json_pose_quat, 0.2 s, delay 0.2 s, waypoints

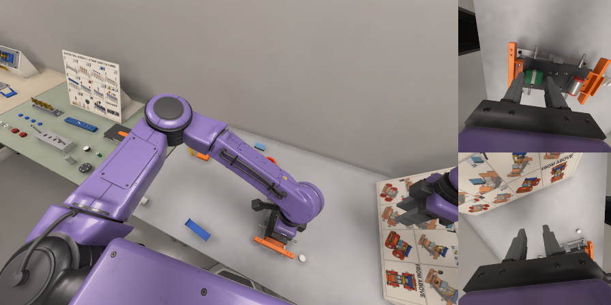R 410 -372 1062, 0 0 -100, -96 29 0, 34. L 313 -83 947, 0 0 -100, 99 -14 0, 43. Base. Camera 122 21 1522, 59 19 -79, 30 -95 0
{"right": {"position": [0.410, -0.372, 1.062], "rotation": [0.000, 0.595, -0.804, 0.001], "gripper": 0.034}, "left": {"position": [0.313, -0.083, 0.947], "rotation": [0.001, 0.755, 0.656, 0.000], "gripper": 0.043}, "base": [0.000, 0.000, 0.000]}

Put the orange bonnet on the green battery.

{"right": {"rotation": [0.000, 0.600, -0.800, 0.005]}, "left": {"position": [0.382, 0.016, 0.967], "rotation": [0.021, 0.873, 0.485, -0.041], "gripper": 0.067}}
